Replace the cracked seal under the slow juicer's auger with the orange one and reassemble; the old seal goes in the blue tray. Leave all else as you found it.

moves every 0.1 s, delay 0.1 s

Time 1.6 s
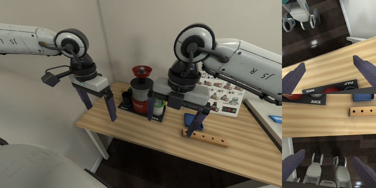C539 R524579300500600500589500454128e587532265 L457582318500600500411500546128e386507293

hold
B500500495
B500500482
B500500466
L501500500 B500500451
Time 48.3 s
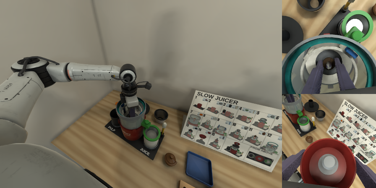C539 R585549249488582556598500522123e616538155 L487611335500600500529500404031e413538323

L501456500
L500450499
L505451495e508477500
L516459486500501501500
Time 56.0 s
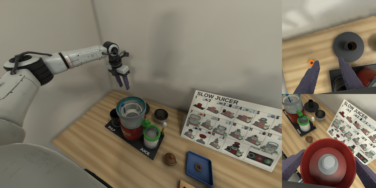C539 R585548249488582556598500522123e616538156 L467598393512597519585499448051e411536322

L469530521502496500500
L476541510501498500500
L483548502
L487551498
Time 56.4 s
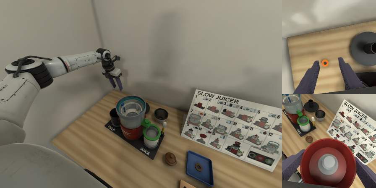C539 R585547249488582556598500522123e616538156 L454613400511597521588500453051e409542322

L488549497
L489545497
L491539498
L496527499
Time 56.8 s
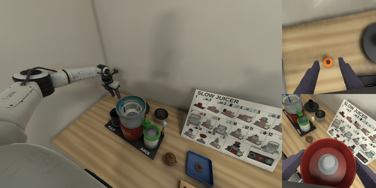C539 R585547249488582556598500522123e616538156 L449632399511597521588500453051e408548321

L499515500
hold
hold
hold
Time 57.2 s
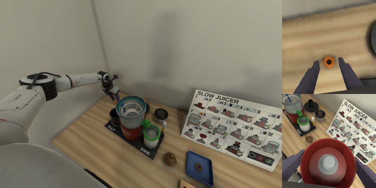C539 R585547249488582556598500522123e616538156 L448640399511597521588500453051e409551321

hold
L499504500
L499508500
L500510499
L500511500
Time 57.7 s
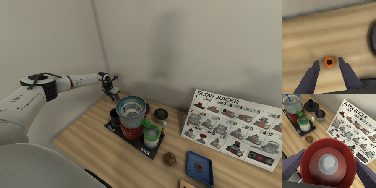C539 R585547249488582556598500522123e616538156 L448642399511597521588500453051e409552321

L500510500
L500508500
hold
L500501500
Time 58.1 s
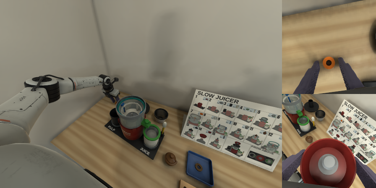C539 R585547249488582556598500522123e616538156 L448646399511597521588500453051e411554321

L500500500500500500476
hold
hold
hold
hold
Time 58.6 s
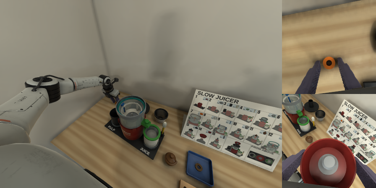C539 R585547249488582556598500522123e616538156 L448646399511597521588500453031e411554321

hold
L500499500
L500494500500500500494
L500486500
L501474497
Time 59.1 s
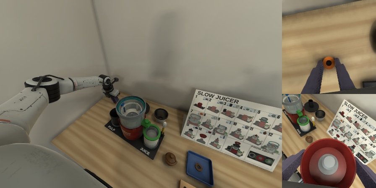C539 R585547249488582556598500522123e616538156 L448644399511597521588500453031e410553321

L504465493
L509459486
L513457480e483479491
L514458477
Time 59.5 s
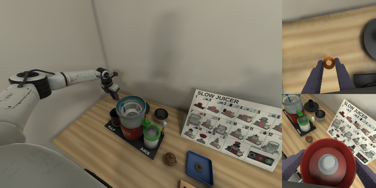C539 R585548249488582556598500522123e616537156 L451628395511597522588500453031e402545318

L514459475
L515459475
L515458476
L515458475
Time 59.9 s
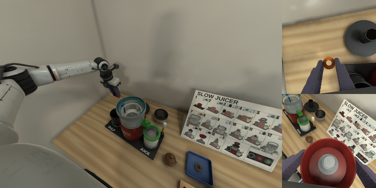C539 R585549249488582556598500522123e616538155 L456612385511597522588500453031e398541315

L516459474
L517461473
L518464471
L521469466e502486500
